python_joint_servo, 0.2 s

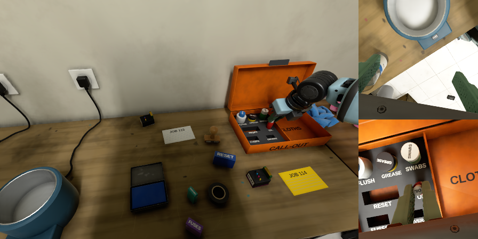R joints 119 64 -104 87 81 -59 27, 603 -452 880, 37 -1 -93, -1 -100 1, 13. L joints 144 83 -93 129 108 -107 -1, 341 379 1051, 0 0 -100, -76 -65 0, 110. Torso joints 402. Base. Head -9 43. Camera 198 -12 1311, 72 -11 -68, -15 -99 0
right.servo_j([2.085, 1.120, -1.808, 1.525, 1.414, -1.028, 0.479])
right.gripper.move(0.013)
left.servo_j([2.522, 1.452, -1.623, 2.257, 1.889, -1.862, -0.009])
left.gripper.move(0.110)
torso.move(0.402)
base.move(0.000, 0.000, 0.000)
head.move(-0.151, 0.751)

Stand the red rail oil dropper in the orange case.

right.servo_j([2.077, 1.118, -1.809, 1.523, 1.411, -1.020, 0.481])
right.gripper.move(0.011)
